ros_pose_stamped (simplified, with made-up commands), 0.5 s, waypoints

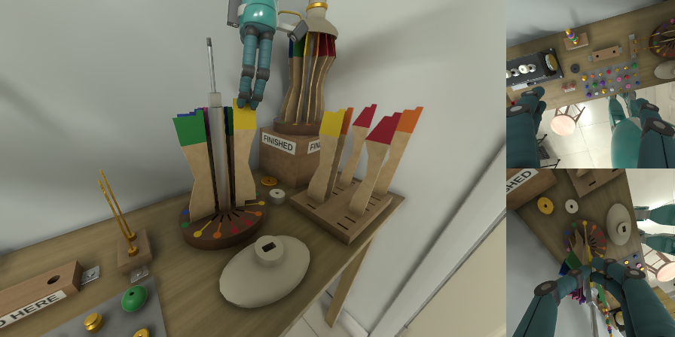R 506 -125 1027, -6 18 -98, -99 11 8, 0, tips 0 -8 145, 12 8 146, -12 7 146. L 340 322 1127, 1 0 -100, 0 -100 0, 126, tips 0 75 145, 12 -74 147, -12 -74 147. Base. Head -19 27. Camera 194 -30 1054, 84 -29 -45, -32 -95 0
right_pose: {position: {x: 0.5059, y: -0.1251, z: 1.0267}, orientation: {x: -0.662, y: 0.743, z: 0.089, w: 0.037}}
right_gripper: {position: 0.0000}
right_thumb: {thumb_x: 0.0000, thumb_y: -0.0077, thumb_z: 0.1447}
right_index: {index_x: 0.0115, index_y: 0.0078, index_z: 0.1458}
right_middle: {middle_x: -0.0115, middle_y: 0.0071, middle_z: 0.1461}
left_pose: {position: {x: 0.3399, y: 0.3220, z: 1.1266}, orientation: {x: 1.000, y: 0.001, z: 0.005, w: 0.002}}
left_gripper: {position: 0.1261}
left_thumb: {thumb_x: 0.0000, thumb_y: 0.0751, thumb_z: 0.1454}
left_index: {index_x: 0.0115, index_y: -0.0741, index_z: 0.1465}
left_middle: {middle_x: -0.0115, middle_y: -0.0741, middle_z: 0.1465}
base: {forward: 0.0000, left: 0.0000, turn_left: 0.000}
head: {pan: -0.330, tilt: 0.471}

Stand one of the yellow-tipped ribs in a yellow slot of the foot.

right_pose: {position: {x: 0.5061, y: -0.1243, z: 1.0146}, orientation: {x: -0.662, y: 0.743, z: 0.089, w: 0.037}}
right_gripper: {position: 0.0004}
right_thumb: {thumb_x: 0.0000, thumb_y: 0.0115, thumb_z: 0.1341}
right_index: {index_x: 0.0115, index_y: -0.0066, index_z: 0.1390}
right_middle: {middle_x: -0.0115, middle_y: -0.0072, middle_z: 0.1389}
left_pose: {position: {x: 0.3400, y: 0.3220, z: 1.1265}, orientation: {x: 1.000, y: 0.001, z: 0.005, w: 0.002}}
base: {forward: 0.0000, left: -0.0001, turn_left: 0.000}
head: {pan: -0.329, tilt: 0.469}
